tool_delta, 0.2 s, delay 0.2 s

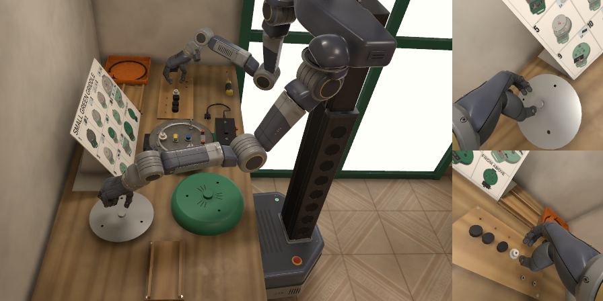R -139 1015 1480, 0 100 0, -100 0 -6, 28, tips 15 25 124, 23 68 125, 6 68 125, -10 41 66, -22 39 60. L -251 1003 788, 0 100 -1, 98 0 -18, 34, tips 14 -23 125, 24 -71 126, 6 -72 125, -10 -40 66, -22 -39 59. Base. Camera 1092, 5 69 72, 100 -8 0

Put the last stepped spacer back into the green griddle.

R501500540500500500501t500499500m500501500r500500499l500500499 L500500500500500500501t500500500i500500500m500500500r500500500l500500500 B500500500
